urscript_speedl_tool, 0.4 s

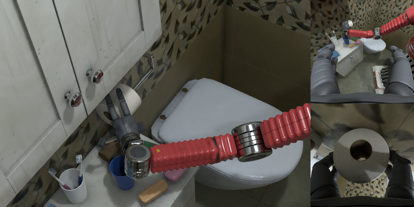R -205 1237 958, -29 17 94, -17 -98 12, 91, tips 18 -56 148, 18 51 148, -18 52 147, -18 -53 147. L 100 1009 369, -17 43 89, 99 5 16, 126, tips 18 74 147, 18 -74 147, -18 -74 147, -18 74 147. Camera 1614, -6 79 61, 100 7 0

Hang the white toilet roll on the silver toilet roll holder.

speedl(in_tool([-0.094, 0.001, 0.072, 0.00, 0.00, 0.00]), a=5) # right
rq_move(101) # right
set_thumb([0.000, 0.000, 0.000]) # right
set_index([0.000, 0.000, 0.000]) # right
set_middle([0.000, 0.000, 0.000]) # right
set_ring([0.000, 0.000, 0.000]) # right
speedl(in_tool([0.000, 0.000, 0.000, 0.00, 0.00, 0.00]), a=5) # left
rq_move(0) # left
set_thumb([0.000, 0.000, 0.000]) # left
set_index([0.000, 0.000, 0.000]) # left
set_middle([0.000, 0.000, 0.000]) # left
set_ring([0.000, 0.000, 0.000]) # left
